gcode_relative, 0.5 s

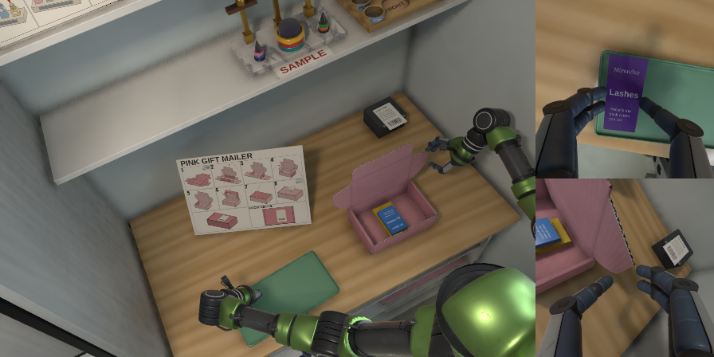R 638 -209 169, 60 31 -74, 77 -45 44, 32, tips 0 -25 145, 12 24 147, -12 24 146. L 514 546 61, 16 2 -99, 14 -99 0, 43, tips 0 28 145, 12 -32 146, -12 -32 146. Base. Camera 14 487 1411, 55 -13 -83, -42 -90 -14

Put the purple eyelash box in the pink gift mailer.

T1 G91 G1 X0.0 Y0.3 Z0.0 A0.0 B0.0 C0.0 S32.1
T2 G91 G1 X9.8 Y-45.2 Z14.6 A-2.6 B3.8 C0.2 S27.9
